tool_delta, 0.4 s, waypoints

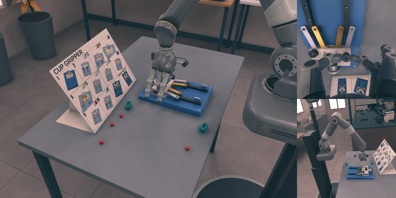R 74 669 963, 0 100 0, -48 0 -88, 20, tips 0 -24 158, 30 106 171, 0 20 160, -30 106 171. Base. Camera 750, 0 61 79, 100 0 0

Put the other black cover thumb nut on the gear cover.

R501498503500500500485t500502500i500500500m500496498r500500500 B500500500
